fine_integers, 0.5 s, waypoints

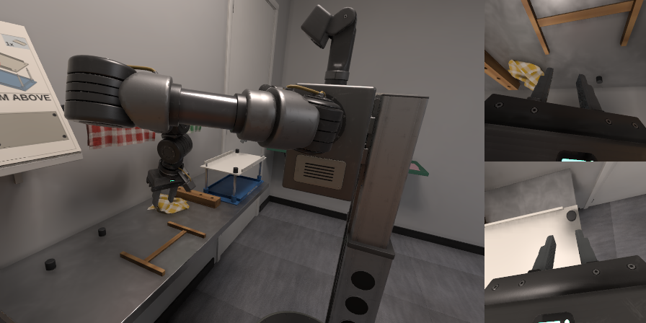R 505 -453 234, 41 0 -91, -1 -100 0, 34. L 494 221 142, 37 -16 -92, 42 91 1, 41. Base. Camera 9 768 487, 36 -89 -28, -92 -39 7
50513,-45336,23387,30696,-145,6611,3442,49409,22074,14215,5859,26739,-1109,4064,0,0,0

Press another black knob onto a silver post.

50513,-45351,23374,30689,-148,6609,3442,57480,39513,6522,-997,26472,231,4465,0,1,4
